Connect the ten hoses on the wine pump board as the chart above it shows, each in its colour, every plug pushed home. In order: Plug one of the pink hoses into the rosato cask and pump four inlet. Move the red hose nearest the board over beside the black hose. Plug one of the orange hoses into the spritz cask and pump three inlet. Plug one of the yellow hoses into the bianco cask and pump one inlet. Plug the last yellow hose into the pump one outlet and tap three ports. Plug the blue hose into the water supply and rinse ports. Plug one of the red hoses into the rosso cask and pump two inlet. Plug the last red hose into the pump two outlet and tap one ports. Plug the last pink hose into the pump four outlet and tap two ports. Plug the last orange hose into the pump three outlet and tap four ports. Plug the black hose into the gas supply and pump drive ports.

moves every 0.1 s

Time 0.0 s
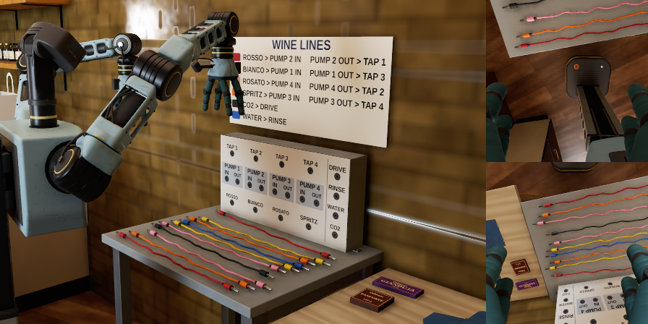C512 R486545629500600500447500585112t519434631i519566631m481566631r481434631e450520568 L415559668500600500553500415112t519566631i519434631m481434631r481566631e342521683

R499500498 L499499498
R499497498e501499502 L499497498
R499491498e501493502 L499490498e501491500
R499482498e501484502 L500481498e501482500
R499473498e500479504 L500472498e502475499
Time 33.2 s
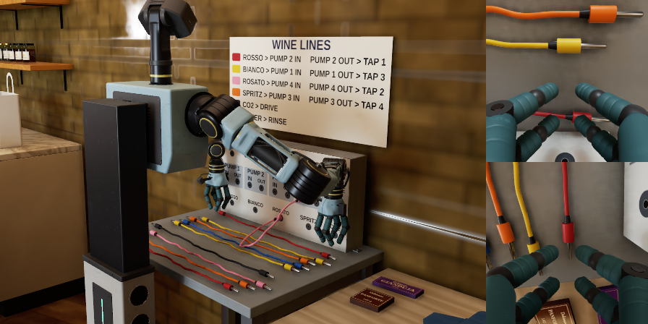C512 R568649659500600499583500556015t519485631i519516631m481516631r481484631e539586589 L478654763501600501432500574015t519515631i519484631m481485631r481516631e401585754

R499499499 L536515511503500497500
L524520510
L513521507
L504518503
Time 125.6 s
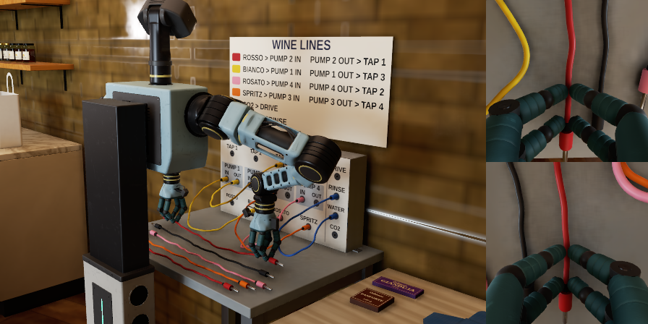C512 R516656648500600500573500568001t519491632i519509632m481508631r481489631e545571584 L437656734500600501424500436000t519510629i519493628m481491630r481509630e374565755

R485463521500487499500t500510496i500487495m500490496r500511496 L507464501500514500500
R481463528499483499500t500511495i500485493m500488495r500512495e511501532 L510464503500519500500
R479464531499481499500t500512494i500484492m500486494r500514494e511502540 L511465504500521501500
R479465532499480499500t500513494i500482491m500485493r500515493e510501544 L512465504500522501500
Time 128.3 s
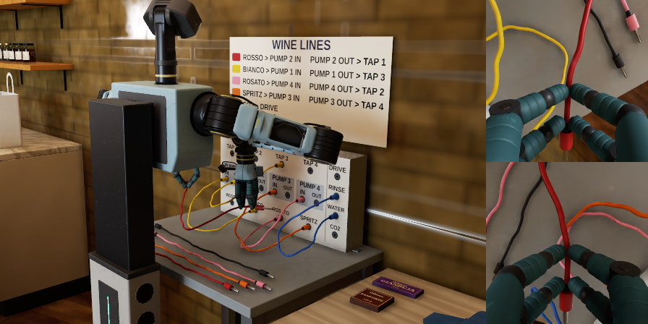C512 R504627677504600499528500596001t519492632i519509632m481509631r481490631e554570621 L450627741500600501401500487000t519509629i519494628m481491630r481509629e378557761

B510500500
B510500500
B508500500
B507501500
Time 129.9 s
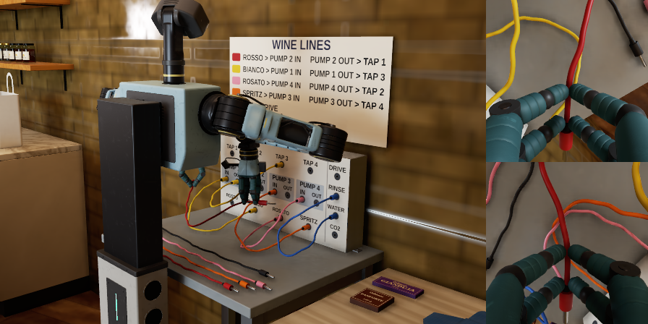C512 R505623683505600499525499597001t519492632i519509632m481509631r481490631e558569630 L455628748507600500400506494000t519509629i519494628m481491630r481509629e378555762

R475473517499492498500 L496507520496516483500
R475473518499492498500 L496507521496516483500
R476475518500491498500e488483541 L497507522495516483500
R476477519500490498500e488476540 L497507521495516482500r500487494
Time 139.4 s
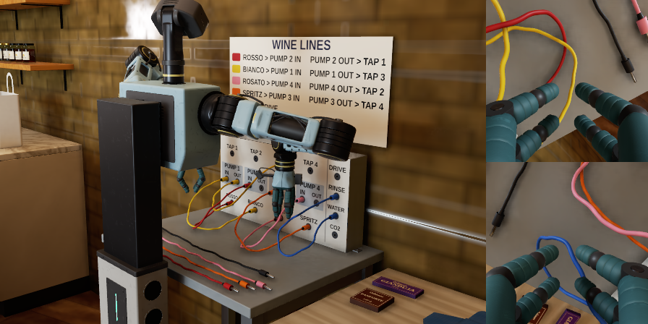C512 R531629661499600499526501597015t519485631i519516631m481516631r481484631e555560590 L454630740500600500401500487015t519515631i519485631m481484631r481516631e408520765

hold
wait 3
L498500500
hold
hold
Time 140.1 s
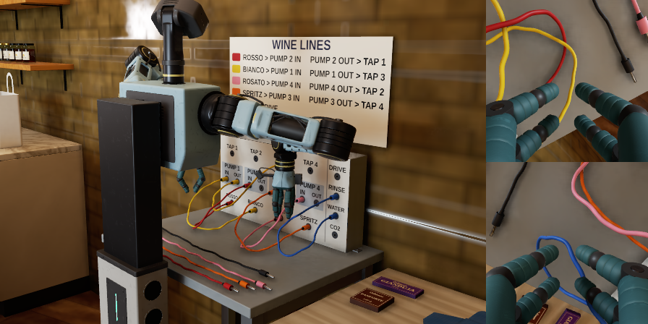C512 R531629661500600499526501597015t519485631i519516631m481516631r481484631e555560590 L454630740500600500401500487015t519515631i519485631m481484631r481516631e407520765

hold
R499499499 L499499499
R499495499e500496501 L499495499e500496500
R499488499e500488501 L499488499e500489500
R499479499e500480501 L499479499e499480500
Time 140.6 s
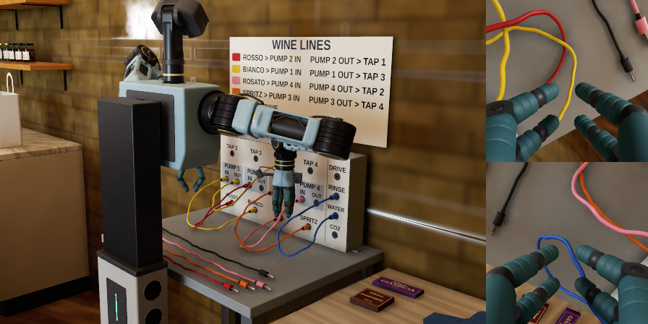C512 R531627661500600499526501597015t519485631i519516631m481516631r481484631e555559590 L453629740500600500401500487015t519515631i519485631m481484631r481516631e407519765

R499471499e500474500 L499471499e498473499
R499467499e500472500 L499467499e497470498
R499469500e500472500 L499469499e498471499
R499471500e500473501 L499471499e500472500
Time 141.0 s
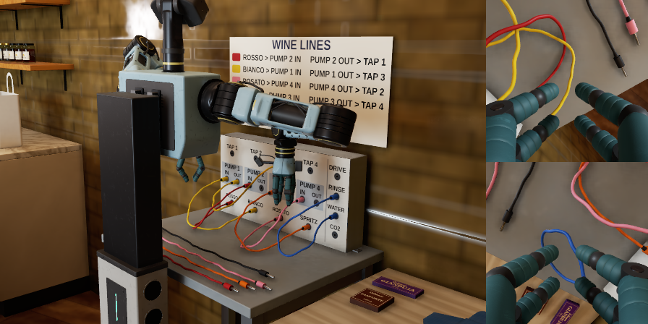C512 R531617661500600499526501597015t519485631i519516631m481516631r481484631e555550590 L453619740500600500401500487015t519515631i519485631m481484631r481516631e406509765

R499471500e500472501 L500472500e500472500
R499472499e500473501 L500473500e500473500
R499474499e500474500 L499474500e500475500
R499477499e500475501 L499476499e502476501
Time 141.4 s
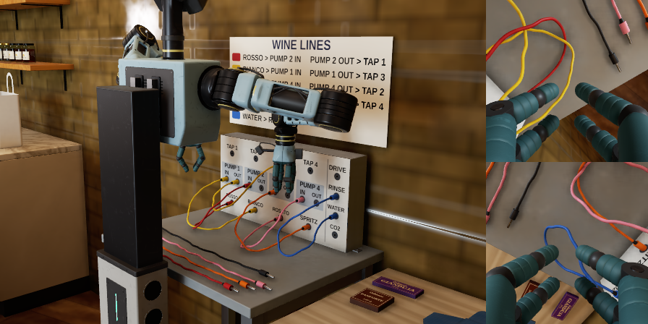C512 R531608661499600499526501597015t519485631i519516631m481516631r481484631e556541590 L454610741500600500401500487015t519515631i519485631m481484631r481516631e406501765

R499482499e500477502 L499481499e506478503
R499489499
hold
hold
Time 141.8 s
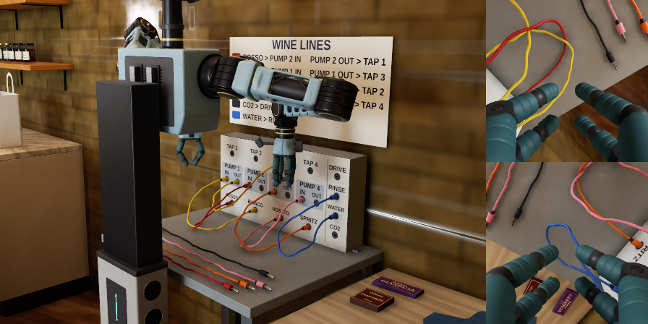C512 R531604661499600499526501597015t519485631i519516631m481516631r481484631e555535590 L454606740500600500401500487015t519515631i519485631m481484631r481516631e408495765

hold
hold
hold
B495502500
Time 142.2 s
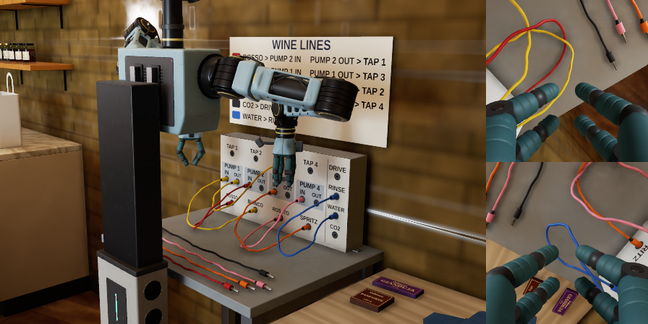C512 R531604661500600499526501597015t519485631i519516631m481516631r481484631e555535590 L454606740500600500401500487015t519515631i519485631m481484631r481516631e407495765

B483507500
R498499499 B469513499
B459517498
B458518499
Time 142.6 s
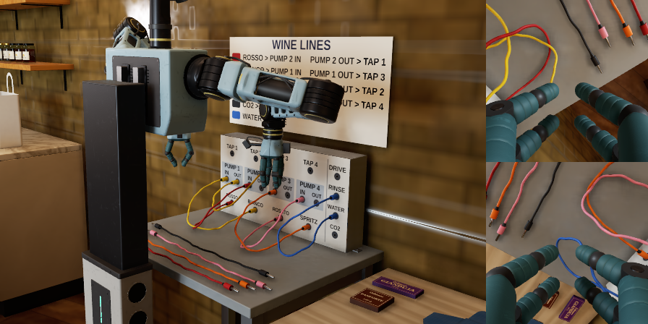C512 R518604656499600499526501596015t519485631i519516631m481516631r481484631e544535585 L441606735499600500401499487015t519515631i519485631m481484631r481516631e396495761

B465515499
B480509500
hold
hold
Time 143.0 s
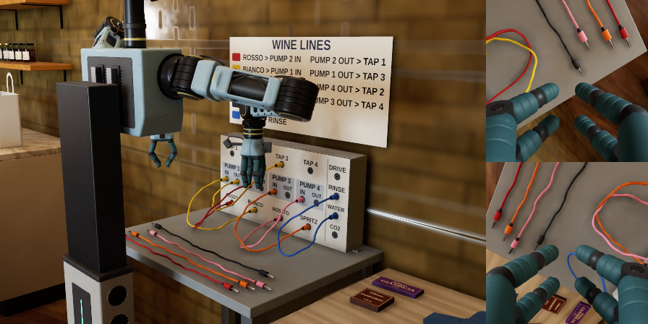C512 R509603653500600499526501596015t519485631i519516631m481516631r481484631e534535582 L431605733500600500401500487015t519515631i519485631m481484631r481516631e387495758

hold
hold
hold
hold
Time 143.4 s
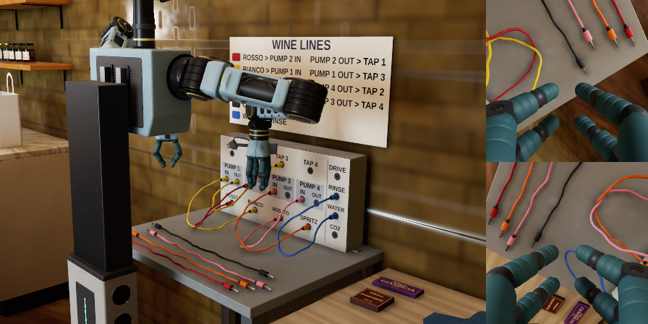C512 R511604653499600499526501596015t519485631i519516631m481516631r481484631e535535582 L433606733500600500401500487015t519515631i519485631m481484631r481516631e387495758

hold
hold
hold
hold
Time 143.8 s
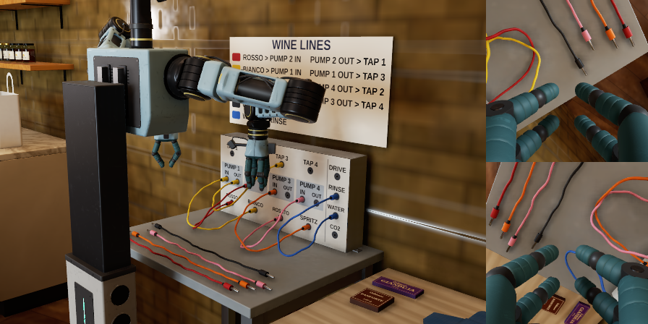C512 R511604654499600499526501596015t519485631i519516631m481516631r481484631e535535583 L433606733500600500401500487015t519515631i519485631m481484631r481516631e387495758

hold
hold
R497500497500501500500 L495500499
R497509489499504501500 L488506504500496500500
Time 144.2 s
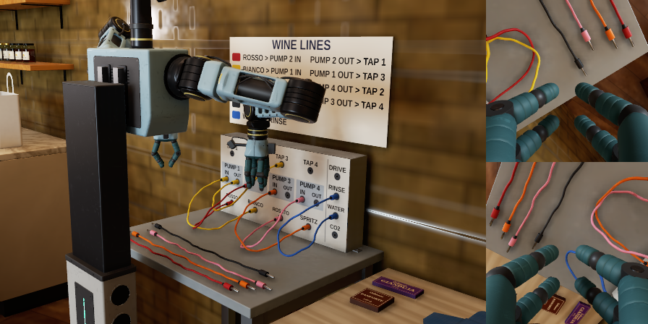C512 R510604653499600499527501596015t519485631i519516631m481516631r481484631e534535582 L433606733500600500401500487015t519515631i519485631m481484631r481516631e387495758

R497520479497508502500 L478512509500491500500
R495530467495512503500 L467518513500487500500
R492536460495514504500 L458522514500484500500
R489539455495516504500 L454526510501483500500
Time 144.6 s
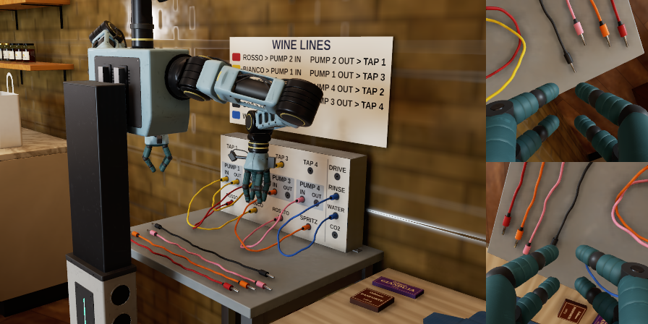C512 R510612645496600495537506593015t519485631i519516631m481516631r481484631e532536577 L424611737500600499403500475015t519515631i519485631m481484631r481516631e378498758

R487540454496515503500 L455529505501482500500
R486540455498514502500 L458533496501483500500
R485539456499513500500 L463536487500484500500
R483537458501511499500 L467538478500485500500
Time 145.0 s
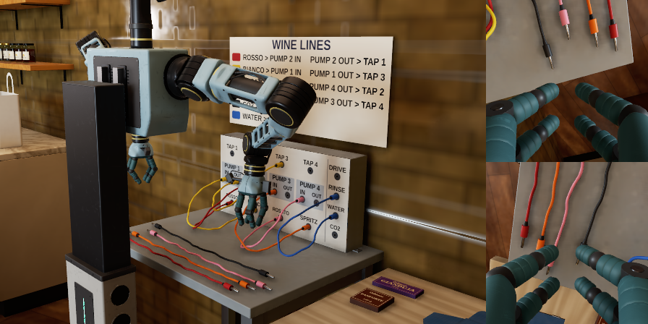C512 R505627628492599493553510584015t519485631i519516631m481516631r481484631e527535569 L409623736501600500411500455015t519515631i519485631m481484631r481516631e366507757

R481535460502510498500 L470539471501486500500
R480533462503509497500 L472539467501487501500
R479532463503508496500 L474539464501488501500
R479531464503508495500 L475538463500489500500e452560456
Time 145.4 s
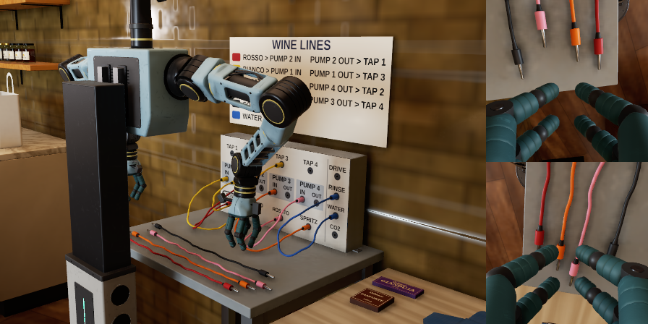C512 R499639616495600497562505578015t519485631i519516631m481516631r481484631e523534564 L400636726500600500418500442015t519515631i519485631m481484631r481516631e351527751

R479531465503507496500 L476538463500489500500
R481528468502507496500 L479535466500490500500
R484524472502506497500 L483530471500491500500
R490515481 L489519481500494500500
